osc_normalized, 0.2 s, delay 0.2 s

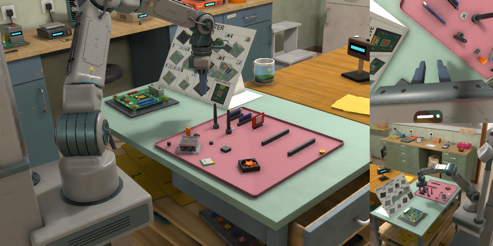R 559 177 108, 0 0 -100, -65 -76 0, 26. Base. Camera -264 -983 626, 49 77 -41, 83 -56 -6

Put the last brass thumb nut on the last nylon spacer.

[0.060, -0.282, -0.012, 0.003, 0.001, 0.434, 0.53, 0.000, 0.000, 0.000]
